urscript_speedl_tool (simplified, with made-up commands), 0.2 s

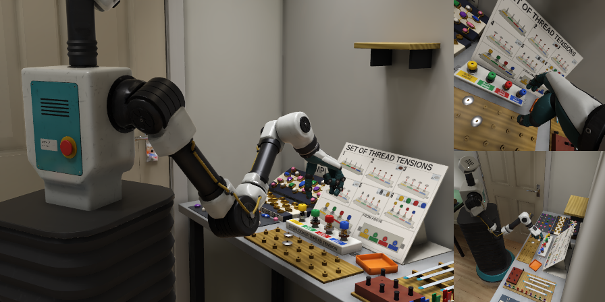R 263 442 1539, -1 100 0, 91 0 42, 66, tips 15 6 125, 24 85 126, 6 88 125, -10 40 66, -22 39 60. Base. Camera 617, 0 20 98, 100 1 0

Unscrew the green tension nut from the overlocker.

speedl(in_tool([0.177, 0.084, 0.031, -0.01, -0.01, 0.27]), a=5)
rq_move(133)
set_thumb([0.000, 0.031, 0.001])
set_index([0.000, -0.030, 0.000])
set_middle([0.000, -0.037, 0.000])
set_ring([0.000, 0.000, 0.000])
set_little([0.000, 0.000, 0.000])
set_base([0.000, 0.000, 0.00])
